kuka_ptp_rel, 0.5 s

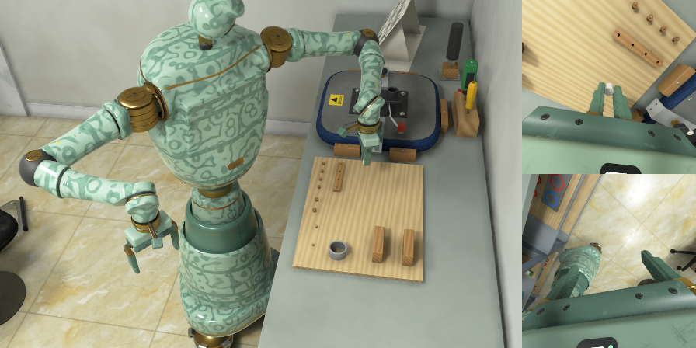R joints 94 87 -91 123 121 -105 69, 358 -407 202, -1 0 -100, 0 -100 0, 110. L joints 69 71 -76 120 106 -99 -44, 394 332 129, 1 -1 -100, -84 54 -1, 16. Torso joints 333. Base. Camera 1371 -778 1367, -61 44 -66, 62 78 -6

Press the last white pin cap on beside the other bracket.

L: PTP_REL {A1 -5.08, A2 23.21, A3 1.47, A4 -1.77, A5 2.92, A6 12.85, A7 -18.18}
L: GRIP(0.4)
